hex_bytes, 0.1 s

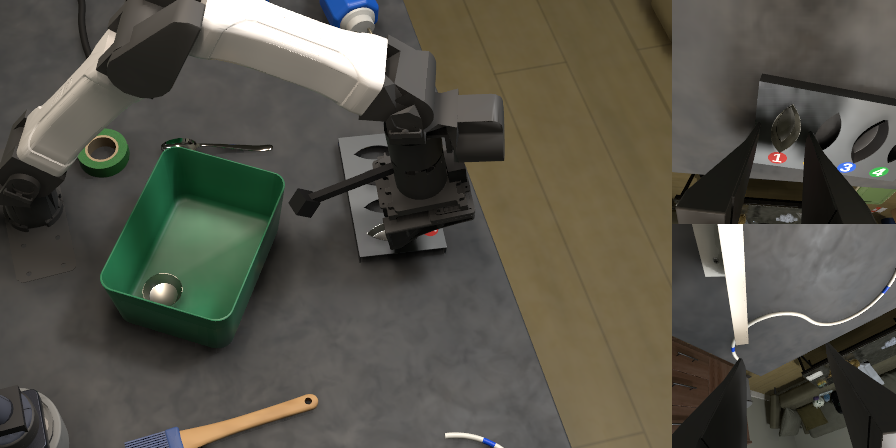R 97 966 221, 47 87 15, 4 -19 98, 75. L 92 1052 676, 19 98 4, -13 -1 99, 43. Camera 1081, 2 84 54, 100 -3 0

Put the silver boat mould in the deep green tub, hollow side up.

8008008008008008000008008008008008008006D9
